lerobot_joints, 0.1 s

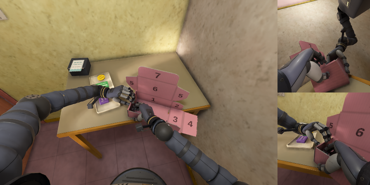R joints 7 21 -49 109 -8 -37 64, 449 49 832, 21 57 -79, 94 10 33, 36, tips 17 20 125, 20 72 125, 4 71 125, -13 68 121, -27 71 110. L joints 57 29 -98 50 6 84 53, 487 68 880, -19 -85 -49, 8 49 -87, 32, tips 14 -18 124, 20 -64 125, 4 -66 124, -12 -63 122, -28 -65 109. Torso joints 738. Base. Head 3 52. Camera 125 5 1442, 61 4 -79, 6 -100 0
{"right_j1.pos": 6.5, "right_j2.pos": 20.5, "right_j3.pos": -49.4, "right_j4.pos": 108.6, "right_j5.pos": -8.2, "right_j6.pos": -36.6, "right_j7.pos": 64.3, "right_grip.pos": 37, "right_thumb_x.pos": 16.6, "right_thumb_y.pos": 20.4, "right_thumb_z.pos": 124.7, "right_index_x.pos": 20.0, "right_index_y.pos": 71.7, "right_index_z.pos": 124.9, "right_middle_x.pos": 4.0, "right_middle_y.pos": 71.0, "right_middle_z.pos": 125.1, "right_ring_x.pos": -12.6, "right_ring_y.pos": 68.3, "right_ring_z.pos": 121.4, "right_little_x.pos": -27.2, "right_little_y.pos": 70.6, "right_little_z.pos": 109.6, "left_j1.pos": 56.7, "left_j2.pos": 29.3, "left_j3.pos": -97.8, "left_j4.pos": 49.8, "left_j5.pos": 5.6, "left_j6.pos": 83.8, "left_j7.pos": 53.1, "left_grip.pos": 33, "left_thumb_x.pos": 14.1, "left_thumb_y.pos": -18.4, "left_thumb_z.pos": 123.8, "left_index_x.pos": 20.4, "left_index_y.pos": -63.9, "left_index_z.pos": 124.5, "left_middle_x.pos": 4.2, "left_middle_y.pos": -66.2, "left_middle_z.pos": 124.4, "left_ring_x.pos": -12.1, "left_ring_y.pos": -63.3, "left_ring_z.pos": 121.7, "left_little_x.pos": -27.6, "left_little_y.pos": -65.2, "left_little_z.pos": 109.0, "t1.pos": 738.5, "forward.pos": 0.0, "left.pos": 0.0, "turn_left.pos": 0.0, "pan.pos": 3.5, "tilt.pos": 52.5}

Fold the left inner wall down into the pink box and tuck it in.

{"right_j1.pos": 6.8, "right_j2.pos": 20.4, "right_j3.pos": -49.7, "right_j4.pos": 108.2, "right_j5.pos": -8.0, "right_j6.pos": -36.3, "right_j7.pos": 64.2, "right_grip.pos": 38, "right_thumb_x.pos": 15.4, "right_thumb_y.pos": 21.1, "right_thumb_z.pos": 124.6, "right_index_x.pos": 21.4, "right_index_y.pos": 75.1, "right_index_z.pos": 125.7, "right_middle_x.pos": 4.0, "right_middle_y.pos": 70.6, "right_middle_z.pos": 125.7, "right_ring_x.pos": -12.7, "right_ring_y.pos": 68.6, "right_ring_z.pos": 121.4, "right_little_x.pos": -27.2, "right_little_y.pos": 70.4, "right_little_z.pos": 109.6, "left_j1.pos": 56.5, "left_j2.pos": 28.9, "left_j3.pos": -97.7, "left_j4.pos": 49.8, "left_j5.pos": 5.8, "left_j6.pos": 83.8, "left_j7.pos": 52.9, "left_grip.pos": 16, "left_thumb_x.pos": 16.1, "left_thumb_y.pos": -32.4, "left_thumb_z.pos": 122.3, "left_index_x.pos": 20.4, "left_index_y.pos": -59.3, "left_index_z.pos": 124.1, "left_middle_x.pos": 4.3, "left_middle_y.pos": -63.2, "left_middle_z.pos": 124.4, "left_ring_x.pos": -12.1, "left_ring_y.pos": -60.7, "left_ring_z.pos": 121.7, "left_little_x.pos": -27.6, "left_little_y.pos": -62.7, "left_little_z.pos": 109.0, "t1.pos": 738.4, "forward.pos": 0.0, "left.pos": 0.0, "turn_left.pos": 0.0, "pan.pos": 3.5, "tilt.pos": 52.5}
